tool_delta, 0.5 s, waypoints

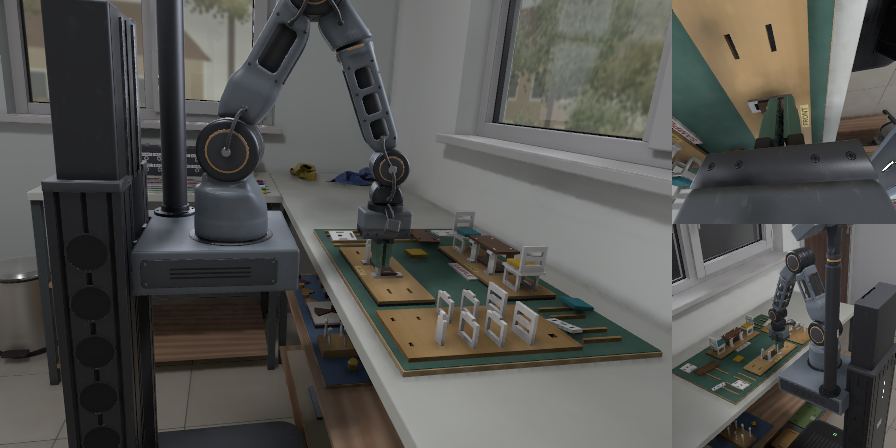R 109 308 901, 0 100 0, -98 0 -22, 5. Base. Camera 372, 2 26 97, 100 -6 0

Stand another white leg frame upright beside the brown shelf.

R500501512500500500495 B500500500
